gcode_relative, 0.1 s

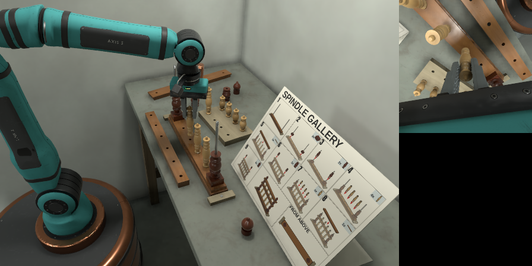R 541 -27 137, 0 0 -100, -95 33 0, 21. Camera 413 -864 718, 15 78 -61, 98 -19 0

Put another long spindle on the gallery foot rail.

G91 G1 X0.2 Y1.0 Z-2.0 A0.0 B0.0 C0.0 S0.3
